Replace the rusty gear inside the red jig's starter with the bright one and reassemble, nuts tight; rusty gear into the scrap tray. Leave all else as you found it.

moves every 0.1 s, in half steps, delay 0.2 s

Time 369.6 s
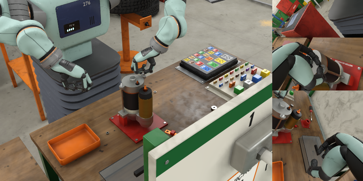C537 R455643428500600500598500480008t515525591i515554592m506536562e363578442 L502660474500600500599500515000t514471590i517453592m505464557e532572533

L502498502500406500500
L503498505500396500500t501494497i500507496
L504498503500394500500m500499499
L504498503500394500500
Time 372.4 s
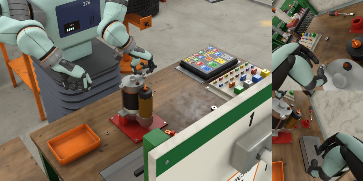C537 R456643428500600500598500480008t515525591i515554592m506536562e363578442 L503660475500600500403500476003t514472591i515449592m505464561e492561518

hold
Li501505499
Lt500497499i500501499
Lt501494498i500502498m500500498
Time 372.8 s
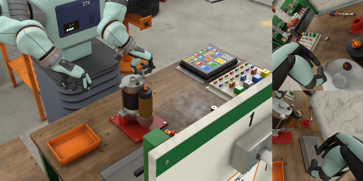C537 R456643428500600500598500480008t515525591i515554592m506536562e363578442 L503660475500600500403500477001t514473591i516454592m505463562e492561518

Li500501498m500500497
L499494504t501493498i501504498
L499492504t501493497i501505497m500500497
L502488502i501506497m500500497
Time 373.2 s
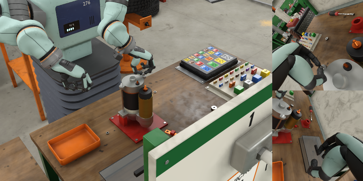C537 R455643428500600500598500480008t515525591i515554592m506536562e363578442 L503660475500600500403500477001t515472591i515454592m505463560e492561519

L502484502t501493496i501507496
L501482504
L499484504m500500497
L499488504
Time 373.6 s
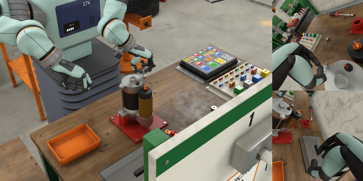C537 R456643428500600500598500480008t515525591i515554592m506536562e363578442 L503657474500600500403500477001t515471591i515453592m505463557e492560520

L502492502
Lm500500498
hold
hold
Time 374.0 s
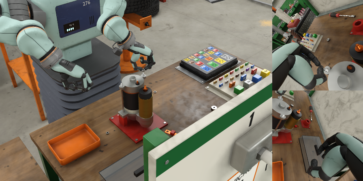C537 R456643428500600500598500480008t515525591i515554592m506536562e363578442 L503656475500600500403500477001t515471591i515453592m505463554e492559521

L505492505500506500500
L513488509500514500500
L526490513500530500500
L540496516500546500500
